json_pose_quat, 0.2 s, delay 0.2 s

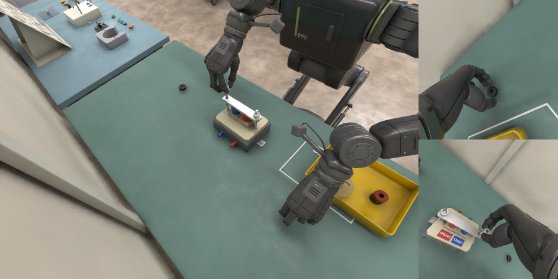R 471 -58 163, 0 -1 -100, 100 -1 0, 9, tips 15 32 124, 24 55 126, 6 58 125, -10 43 56, -22 42 51. L 581 274 26, 0 0 -100, -100 1 0, 37, tips 14 -20 124, 23 -72 125, 6 -73 125, -10 -40 66, -21 -39 59. Base. Camera 795 287 606, -31 -47 -83, -71 69 -13
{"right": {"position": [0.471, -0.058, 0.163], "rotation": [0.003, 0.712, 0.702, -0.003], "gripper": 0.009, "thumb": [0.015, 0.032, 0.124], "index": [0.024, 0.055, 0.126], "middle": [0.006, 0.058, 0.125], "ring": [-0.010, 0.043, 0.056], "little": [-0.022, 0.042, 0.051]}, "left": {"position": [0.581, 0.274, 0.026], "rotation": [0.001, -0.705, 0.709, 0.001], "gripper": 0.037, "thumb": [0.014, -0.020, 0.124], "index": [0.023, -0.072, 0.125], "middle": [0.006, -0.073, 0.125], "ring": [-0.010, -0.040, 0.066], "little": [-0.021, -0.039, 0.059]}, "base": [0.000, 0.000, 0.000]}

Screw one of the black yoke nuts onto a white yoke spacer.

{"right": {"position": [0.472, -0.058, 0.154], "rotation": [0.002, 0.712, 0.702, 0.002], "gripper": 0.000, "thumb": [0.015, 0.041, 0.122], "index": [0.023, 0.052, 0.124], "middle": [0.006, 0.053, 0.123], "ring": [-0.010, 0.042, 0.056], "little": [-0.021, 0.041, 0.051]}, "left": {"position": [0.582, 0.273, 0.016], "rotation": [0.001, -0.703, 0.711, 0.001], "thumb": [0.015, -0.020, 0.124]}}
